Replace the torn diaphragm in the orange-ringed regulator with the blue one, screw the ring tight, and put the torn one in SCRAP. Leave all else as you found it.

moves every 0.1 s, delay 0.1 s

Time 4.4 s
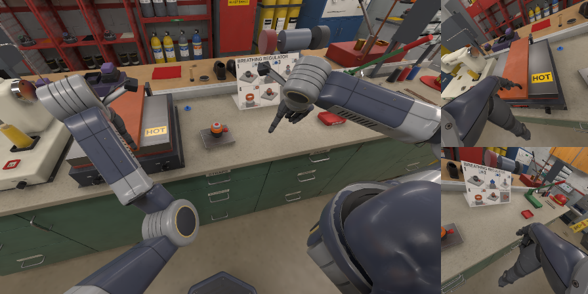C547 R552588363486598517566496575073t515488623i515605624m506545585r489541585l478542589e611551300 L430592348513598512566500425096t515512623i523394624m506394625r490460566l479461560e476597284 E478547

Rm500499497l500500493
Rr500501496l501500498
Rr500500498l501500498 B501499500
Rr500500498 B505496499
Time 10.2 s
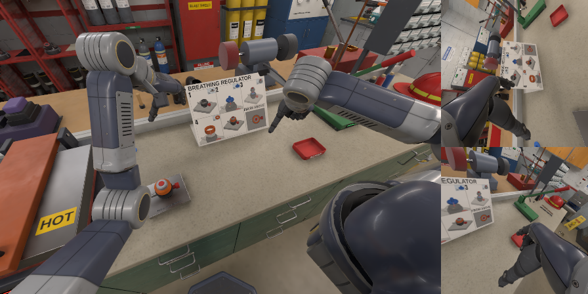C547 R552588363486598517566496575072t515488623i515605624m506543574r490540566l479539559e611551300 L463579363473593524431498428096t515512623i523394624m506394625r490460566l479461560e450592292 E478547

L510528488491536514500e469493500
L504531485489535512500e469492499
L498533483488534509500e469492497
L493533481487531505500e470492496
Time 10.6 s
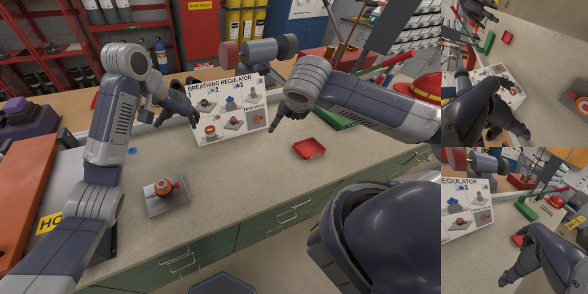C547 R552588363486598517566496575072t515488623i515605624m506543574r490540566l479539559e611551300 L467592358467591527406473477096t515512623i523394624m506394625r490460566l479461560e436589292 E478547

L489533480486528502500e471492494
L485531479486526500500e473491494
L483528479487523498500e474490493
L482526479488519496500e476492492
